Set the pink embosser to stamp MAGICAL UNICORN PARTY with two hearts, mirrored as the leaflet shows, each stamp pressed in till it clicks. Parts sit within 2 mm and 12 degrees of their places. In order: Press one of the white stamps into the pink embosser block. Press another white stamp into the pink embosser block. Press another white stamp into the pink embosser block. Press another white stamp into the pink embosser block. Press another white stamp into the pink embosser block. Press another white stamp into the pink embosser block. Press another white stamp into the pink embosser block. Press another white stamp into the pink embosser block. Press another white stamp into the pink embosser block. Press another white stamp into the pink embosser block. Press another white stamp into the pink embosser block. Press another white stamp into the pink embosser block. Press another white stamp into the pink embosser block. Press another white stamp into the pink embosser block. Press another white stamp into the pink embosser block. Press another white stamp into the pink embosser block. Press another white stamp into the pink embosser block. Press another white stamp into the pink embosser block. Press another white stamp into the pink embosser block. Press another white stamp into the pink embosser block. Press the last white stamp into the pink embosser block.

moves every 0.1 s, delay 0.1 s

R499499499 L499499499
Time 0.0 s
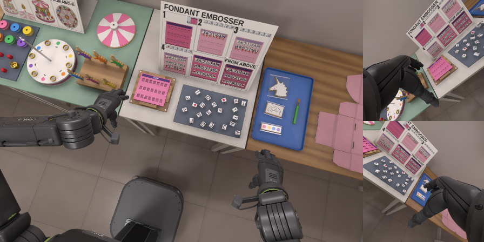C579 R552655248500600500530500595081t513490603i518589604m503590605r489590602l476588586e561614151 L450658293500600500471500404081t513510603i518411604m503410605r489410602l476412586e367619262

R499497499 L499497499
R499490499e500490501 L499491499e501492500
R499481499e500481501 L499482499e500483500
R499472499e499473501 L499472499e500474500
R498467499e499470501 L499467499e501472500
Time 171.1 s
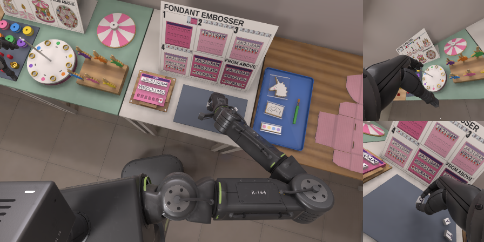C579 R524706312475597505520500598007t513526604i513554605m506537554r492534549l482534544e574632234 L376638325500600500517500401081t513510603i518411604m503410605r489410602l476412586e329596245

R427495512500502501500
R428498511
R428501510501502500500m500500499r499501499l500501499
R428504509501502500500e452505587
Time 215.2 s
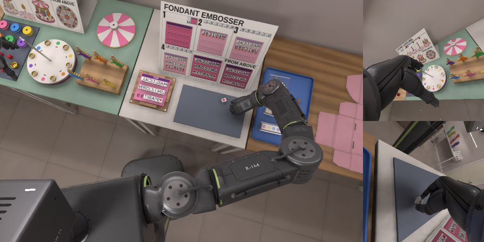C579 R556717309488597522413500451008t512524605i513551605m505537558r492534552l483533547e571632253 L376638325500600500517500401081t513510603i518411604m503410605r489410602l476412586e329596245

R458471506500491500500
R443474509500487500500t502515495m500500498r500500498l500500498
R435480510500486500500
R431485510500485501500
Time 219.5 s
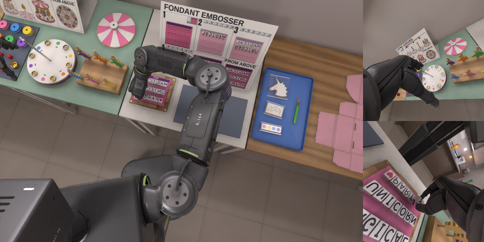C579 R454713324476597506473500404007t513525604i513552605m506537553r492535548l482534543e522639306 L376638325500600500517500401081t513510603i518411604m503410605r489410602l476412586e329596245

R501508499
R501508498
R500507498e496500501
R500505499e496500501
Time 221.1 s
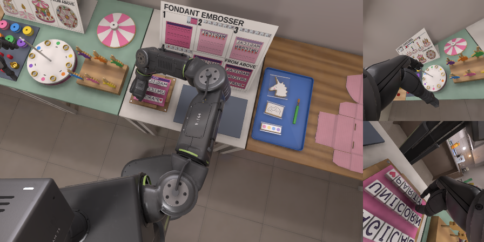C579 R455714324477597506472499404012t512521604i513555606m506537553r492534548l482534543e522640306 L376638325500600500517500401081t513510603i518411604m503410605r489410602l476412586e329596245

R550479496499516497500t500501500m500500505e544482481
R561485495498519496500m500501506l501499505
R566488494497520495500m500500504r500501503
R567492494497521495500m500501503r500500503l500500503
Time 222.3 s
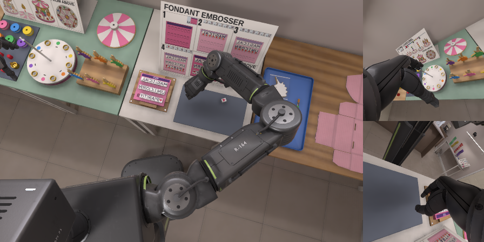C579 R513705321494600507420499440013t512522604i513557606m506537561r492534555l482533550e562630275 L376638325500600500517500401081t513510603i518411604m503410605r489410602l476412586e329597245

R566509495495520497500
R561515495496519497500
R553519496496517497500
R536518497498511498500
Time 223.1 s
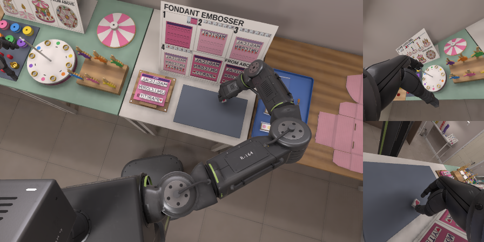C579 R545714320499600500405499469012t512522604i513557606m506536562r492534555l482533550e567633266 L376638325500600500517500401081t513510603i518411604m503410605r489410602l476412586e329597245

hold
hold
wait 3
R498499499
hold
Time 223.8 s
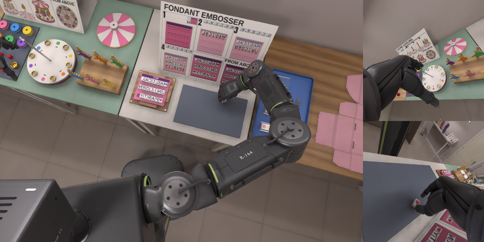C579 R545714320500600500405500470012t512522604i513557606m506536562r492534555l482533550e567633266 L376638325500600500517500401081t513510603i518411604m503410605r489410602l476412586e329597245

hold
hold
R500503500500499500500
R500508500
R500511500e495500511
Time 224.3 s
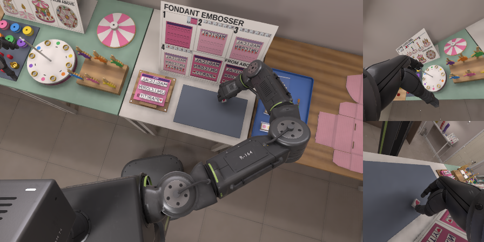C579 R544715320500600500405500469012t512522604i513557606m506536562r492534555l482533550e567633266 L376638325500600500517500401081t513510603i518411604m503410605r489410602l476412586e329597245

R500511500e495501510
R500508499
R499505499
hold
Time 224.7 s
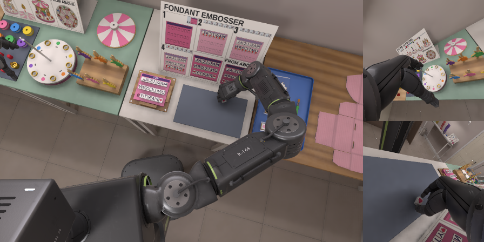C579 R545718320500600499405499469012t512522604i513557606m506536562r492534555l482533550e565634269 L376638325500600500517500401081t513510603i518411604m503410605r489410602l476412586e329596245

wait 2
Rt500502500i500496500
Rt500504500i500494500
Rt500504500i500494500
Rt500502500i500495500
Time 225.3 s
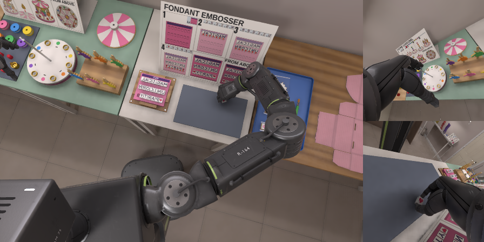C579 R544719320500600500405500469010t513523604i513555606m506536562r492534555l482533550e565634269 L376638325500600500517500401081t513510603i518411604m503410605r489410602l476412586e329596245

Rt500504499i501494498
Rt501509497i502489496m500500498r500500498l500500498
Rt501514496i502486495m500500497
R500497499i502488496r500500498l501500498
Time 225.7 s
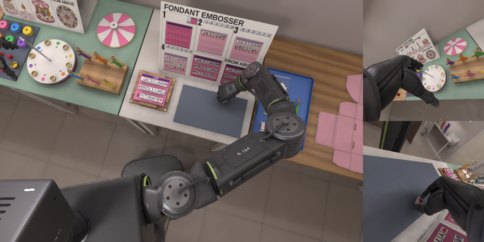C579 R544719320500600500405500469008t513523604i513552605m506536561r492534554l482533549e565634269 L376638325500600500517500401081t513510603i518411604m503410605r489410602l476412586e329596245

R499492499t501515496i502487496m500500497r500500498l501500498
R498484499501501500500m500500497r500500498
R493477499500504500500r500500498l500500498
R477471500500514500500
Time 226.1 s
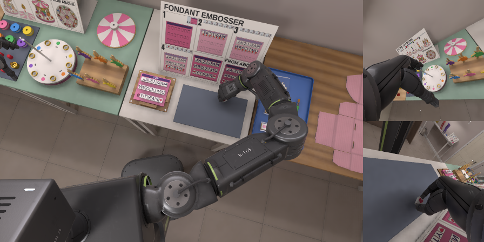C579 R544716320500600500405500469007t512525604i513552606m506537558r492534551l483533547e566633268 L376638325500600500517500401081t513510603i518411604m503410605r489410602l476412586e329596245

R460470502500526500500t502513496m500500497r499500498l500500498
R446474503500534500500
R442480503500537501500
R444486502500536501500m500500498r500501498l500501499
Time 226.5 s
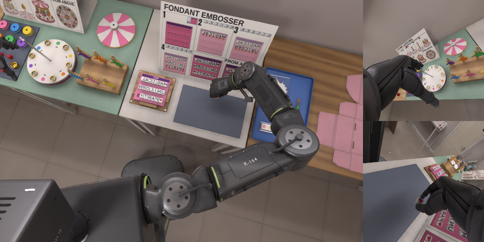C579 R530707321501600500400501502007t513525604i513552606m506537555r491534549l482533545e570631259 L376638325500600500517500401081t513510603i518411604m503410605r489410602l476412586e329596245

R448490502501534501500
R453492502501530501500
R458494502501527501500m499501499r500501499l500501499
R462495501501524501500
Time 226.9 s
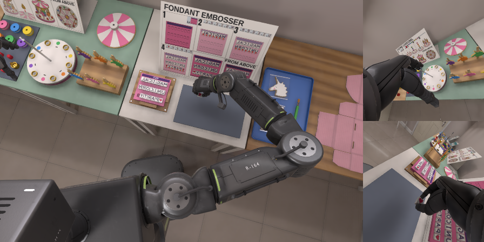C579 R515704322502600499406502534007t513525604i513552606m506537553r492535548l482534544e570630257 L376638325500600500517500401081t513510603i518411604m503410605r489410602l476412586e329596245

R466496501501521501500
R469497500501519501500
R471498500500518501500
R472498500500518501500
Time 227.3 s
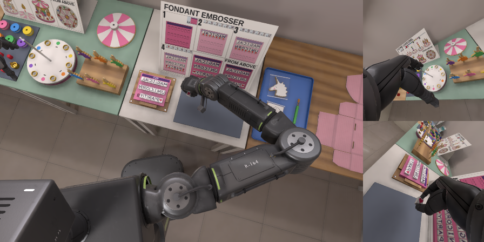C579 R504703323501600500417501556008t513525604i513552606m505538553r492536547l482534543e570631259 L376638325500600500517500401081t513510603i518411604m503410605r489410602l476412586e329596245

R473498501500517501500
R472498501501517501500e492499521
R471499501501518501500e490498524
R469499501500520500500e486500529
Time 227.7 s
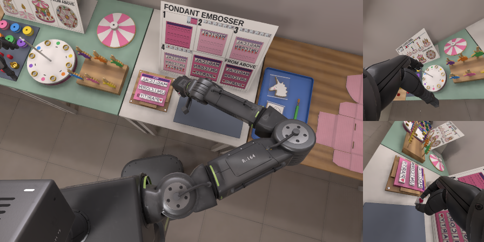C579 R495703323501600500429501571008t513525604i513552606m505538553r492536547l482534543e568631264 L376638325500600500517500401081t513510603i518411604m503410605r489410602l476412586e329596245

R466499501500523500500
R461500502500526500500
R455500502501530500500
R447502503501535500500
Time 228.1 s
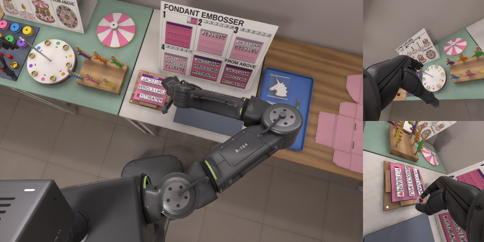C579 R482703324501600499454502589008t513525604i513552606m505538553r492536547l482534543e559633279 L376638325500600500517500401081t513510603i518411604m503410605r489410602l476412586e329596245

R441503503501538501500e437519564
R440504503501539501500e425513564
R442506502501536501500e412489562
R449508502501533500500e405468554
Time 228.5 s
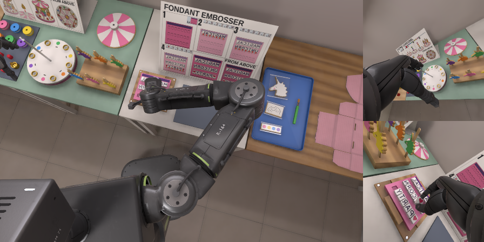C579 R465705325500600499490501600008t513525604i513552606m505538553r492536547l482535543e544637294 L376638325500600500517500401081t513510603i518411604m503410605r489410602l476412586e329596245

R457510502501529499500e405458542 Le501497501
R469512502501522499500e423468526
R481514501501514499500e444482513 Le501503502
R491512500e468490506
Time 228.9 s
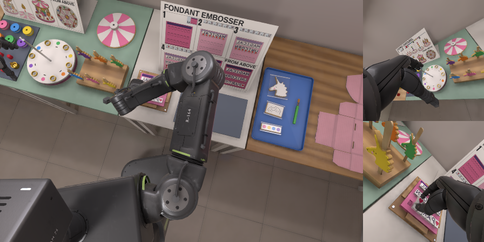C579 R451709325500600500521500598008t513525604i513552606m505538553r492536547l482535543e514627309 L376638325500600500517500401081t513510603i518411604m503410605r489410602l476412586e329595245

R498510500500503500500e481495502
Re491496501 Le501501501
hold
hold
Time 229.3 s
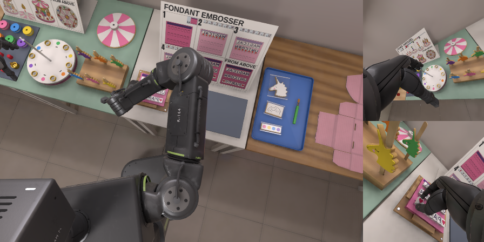C579 R450712326500600500525500597008t513525604i513552606m505538553r492536547l482535543e506625310 L376638325500600500517500401081t513510603i518411604m503410605r489410602l476412586e329597245

hold
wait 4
R502500499
hold
Rt500513496r500501499l500501500
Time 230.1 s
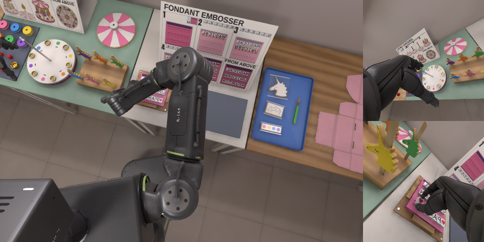C579 R450712326500600500525500597008t513525604i513552606m505538553r492536547l482535543e505624310 L376638325500600500517500401081t513510603i518411604m503410605r489410602l476412586e329596245

hold
hold
hold
hold
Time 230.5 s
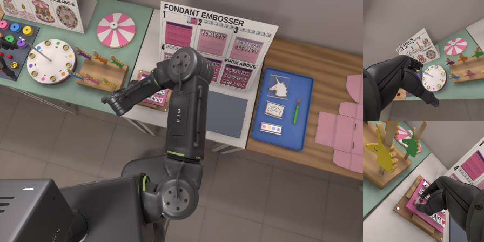C579 R450712326500600500525500597008t512525604i513552606m505538553r492536547l481535543e506624310 L376638325500600500517500401081t513510603i518411604m503410605r489410602l476412586e329596245

hold
R501502500500502500500e495501500
R501504500500503500500e492499501 Le501500502
R501507500e489497501
R500507500e489497501
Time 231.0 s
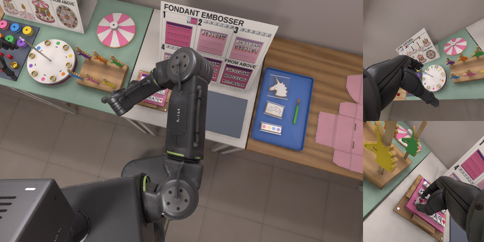C579 R450713326500600500527500596008t512525604i513552606m505538553r492536547l481535543e505625310 L376638325500600500517500401081t513510603i518411604m503410605r489410602l476412586e329597245

R501508500
R501507500
R501506499
R501505499
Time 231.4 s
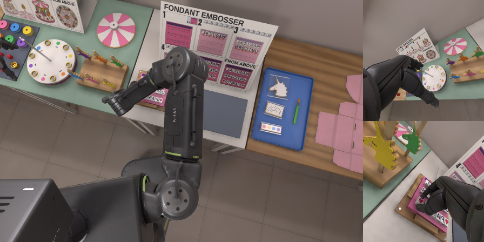C579 R450715326500600500528500596008t512525604i513552606m505538553r492536547l481535543e502624311 L376638325500600500517500401081t513510603i518411604m503410605r489410602l476412586e329596245

R501503499
hold
hold
Rt502510497i502489496
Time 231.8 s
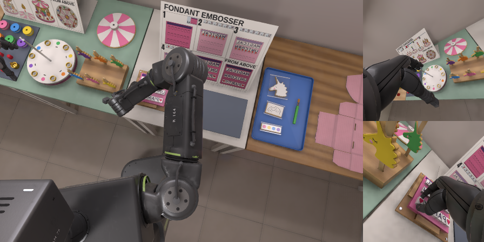C579 R450716326500600500527500596008t512524604i513552605m505538553r492536547l481535543e502625311 L376638325500600500517500401081t513510603i518411604m503410605r489410602l476412586e329596245

R501500499t501503499i501496499
Rt500499500i500501500
R501498499t500499500i500502500
R501496499t500498500
R501492499t500498500i500502500
R502485499t500495500i500507500m500500501r500499501l500499501
R503477498t500495500m500500502l500500502e503481498
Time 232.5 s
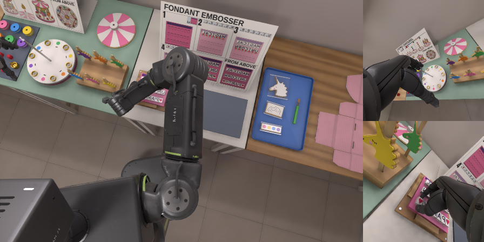C579 R450715326500600500528500596012t512522604i513554606m505538553r492536547l481535543e502624311 L376638325500600500517500401081t513510603i518411604m503410605r489410602l476412586e329596245

R508465494t501497500m500498506r500498505l500499503e503463495
R514455489m500499507r500499503l501498505e511454492
R523453480m500499506r500499503e514449487
R529456472m500500504r500499504l500500502e518451484
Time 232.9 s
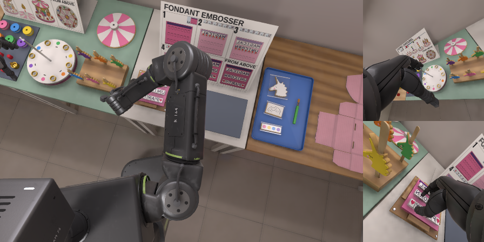C579 R452706325500600500527500596018t513518604i513561606m505536558r492534550l481534546e504614309 L376638325500600500517500401081t513510603i518411604m503410605r489410602l476412586e329596245

R533465465l500500501e522460484
R533472463r500500504l500500501e518465483
R528480468m500501501r500500502e511471485
R521486476e507478488
